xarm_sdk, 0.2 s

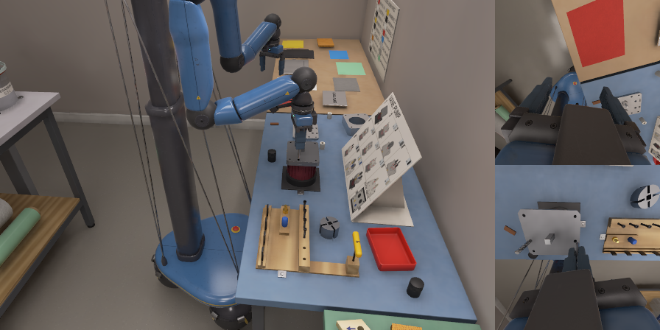R 377 -155 1011, 0 -1 -100, 20 -98 1, 6. L 239 516 1002, 0 0 -100, 88 -47 0, 94. Base. Camera 345 -1159 1650, -11 80 -59, 99 12 -3
right.set_servo_cartesian([376.9, -154.6, 1010.9, 179.6, -0.1, 11.8])
right.set_gripper_position(58)
left.set_servo_cartesian([239.2, 516.5, 1002.1, -180.0, 0.1, 62.0])
left.set_gripper_position(850)
base.move(0.0, 0.0, 0.0)

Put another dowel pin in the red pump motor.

right.set_servo_cartesian([375.7, -151.4, 1008.5, 179.8, -0.1, 11.7])
right.set_gripper_position(0)
left.set_servo_cartesian([239.0, 516.2, 1002.3, -180.0, 0.0, 62.0])
base.move(-0.1, 0.1, 0.0)
